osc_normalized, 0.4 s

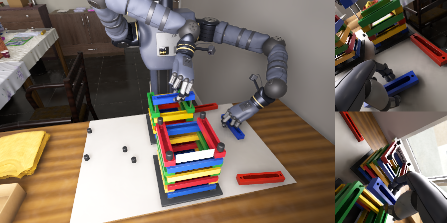R 519 -54 210, 0 -40 -92, 100 0 0, 23, tips 14 28 124, 24 66 125, 7 66 125, -10 43 56, -22 42 51. L 506 199 28, -21 -1 -98, -5 100 0, 41, tips 15 -18 124, 24 -75 126, 7 -74 125, -10 -40 66, -21 -40 59. Base. Camera 1057 -193 564, -78 15 -61, 20 98 0

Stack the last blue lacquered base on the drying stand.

[-0.002, -0.001, -0.236, 0.000, 0.000, 0.000, 0.84, 0.000, 0.000, 0.000, 0.000, 0.000, 0.000, 0.000, 0.000, 0.000, 0.000, 0.000, 0.000, 0.000, 0.000, 0.000, 0.001, -0.005, -0.006, 0.000, 0.000, 0.000, 0.14, 0.000, 0.000, 0.000, 0.000, 0.000, 0.000, 0.000, 0.000, 0.000, 0.000, 0.000, 0.000, 0.000, 0.000, 0.000, 0.000, 0.000, 0.000]
